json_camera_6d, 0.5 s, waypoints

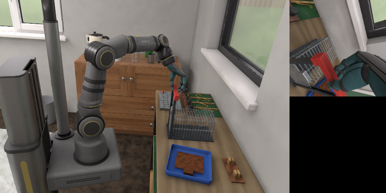R 140 -33 994, -17 98 4, 98 17 4, 12, tips 11 28 106, 18 53 106, 3 53 106. Base. Camera 621, 6 -90 -43
{"arm": {"position": [0.140, -0.033, 0.994], "rotation": [-0.028, -0.045, 0.999, 0.985, 0.169, 0.035], "gripper": 0.012, "thumb": [0.011, 0.028, 0.106], "index": [0.018, 0.053, 0.106], "middle": [0.003, 0.053, 0.106]}, "base": [0.000, 0.000, 0.000]}

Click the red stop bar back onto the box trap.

{"arm": {"position": [0.133, -0.027, 0.999], "rotation": [0.005, -0.035, 0.999, 0.991, 0.137, 0.000], "gripper": 0.000, "thumb": [0.012, 0.056, 0.095], "index": [0.017, 0.038, 0.101], "middle": [0.004, 0.042, 0.102]}, "base": [0.000, 0.000, 0.000]}
